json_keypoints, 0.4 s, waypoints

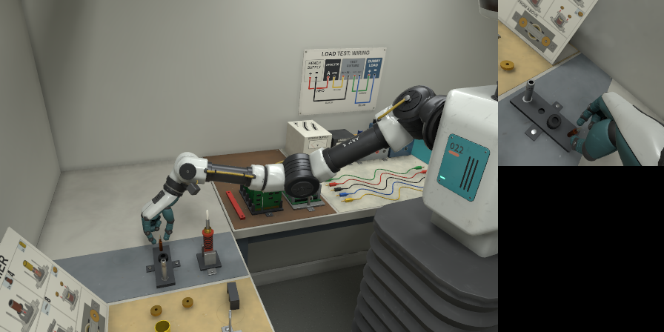R 599 -442 53, -1 10 -99, 100 10 0, 9, tips 15 29 124, 15 64 126, 7 43 74, -10 40 66, -22 39 59. Base. Camera 679 419 705, -33 -83 -45, -93 36 3
{"arm": {"points": [600.1, -454.4, 172.6, 584.2, -443.6, 53.3, 613.5, -440.7, 53.3], "thumb": [14.9, 29.3, 124.1], "index": [15.4, 64.2, 125.9], "middle": [6.6, 43.4, 74.2], "ring": [-10.1, 40.0, 66.2], "little": [-21.6, 39.3, 59.4]}, "base": [0.0, 0.0, 0.000]}

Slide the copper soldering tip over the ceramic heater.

{"arm": {"points": [599.6, -454.1, 159.3, 588.2, -443.1, 39.9, 609.2, -441.1, 39.9], "thumb": [15.0, 35.4, 124.2], "index": [16.5, 56.2, 125.6], "middle": [6.6, 43.5, 74.4], "little": [-21.1, 39.4, 59.3]}, "base": [0.0, -0.1, 0.000]}
